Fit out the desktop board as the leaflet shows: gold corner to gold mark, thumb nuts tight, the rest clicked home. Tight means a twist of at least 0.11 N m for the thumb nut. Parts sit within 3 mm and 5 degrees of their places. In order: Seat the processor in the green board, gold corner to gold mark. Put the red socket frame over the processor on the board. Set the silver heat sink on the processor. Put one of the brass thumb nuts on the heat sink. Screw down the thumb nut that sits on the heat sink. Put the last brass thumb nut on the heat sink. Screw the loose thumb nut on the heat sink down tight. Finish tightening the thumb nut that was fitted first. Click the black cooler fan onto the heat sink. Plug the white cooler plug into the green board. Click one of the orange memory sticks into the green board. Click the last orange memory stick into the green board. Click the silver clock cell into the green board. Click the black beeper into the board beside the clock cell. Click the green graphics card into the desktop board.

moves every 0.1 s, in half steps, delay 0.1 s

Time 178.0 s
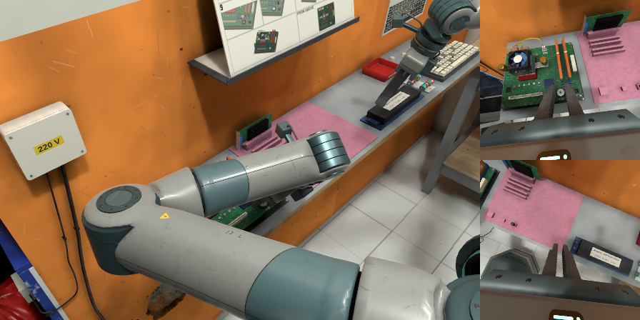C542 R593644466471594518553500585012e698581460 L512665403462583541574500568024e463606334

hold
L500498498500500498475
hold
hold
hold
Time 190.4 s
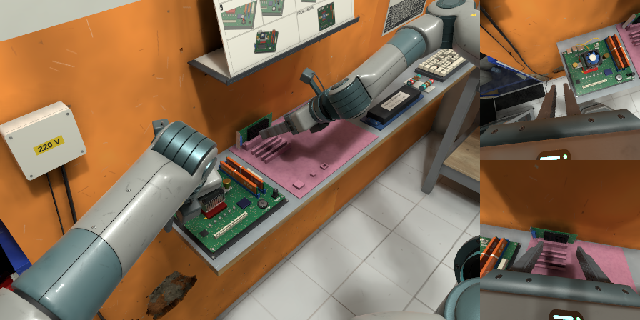C542 R523657459448567554571499570086e625593472 L469643367478591534583499556018e452588266

R477512508 L474490476
R494502506502500502500
R502498502
hold
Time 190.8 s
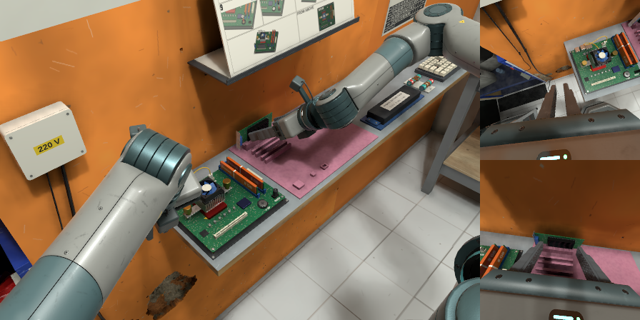C542 R516660461447562557573500568086e619596471 L462641361478591534584500554018e454588257

hold
hold
L504498500
R506498502 L506498502
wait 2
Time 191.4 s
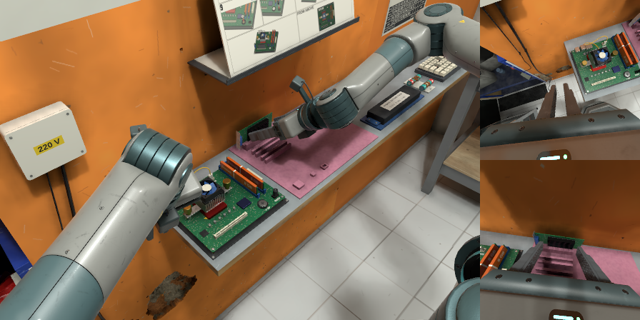C542 R516660461447562557573500568086e619596471 L462641361478591534584500554018e454588257

hold
hold
R495506508
R489516513502500502500
R483522519
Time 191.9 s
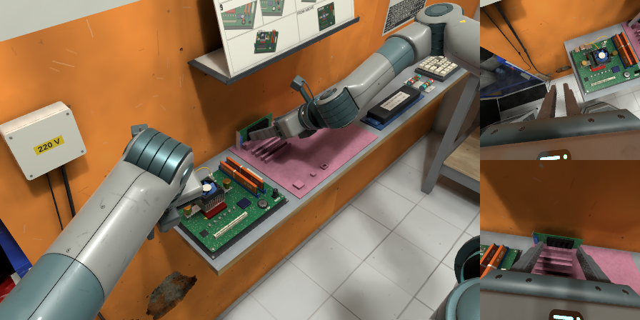C542 R516660461447562557573500568086e619597471 L462642362478591534584500554018e454588257

R483520519
R489512513
hold
hold
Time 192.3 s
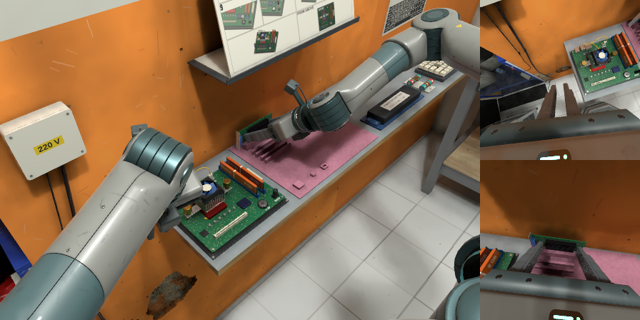C542 R513664464446562558573500568086e618599470 L462642362478591534584500554018e454588257

hold
R502498500500500500476
hold
hold
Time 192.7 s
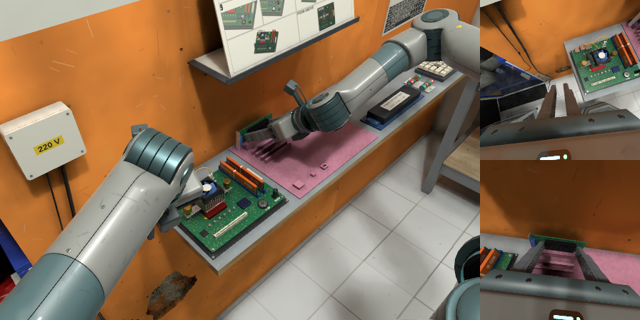C542 R513664464446562558573500568074e618600470 L462642362478591534584500554018e454588257

hold
R502482500
R502450500e500466502
R507432482e498458502
R513438453e482462497
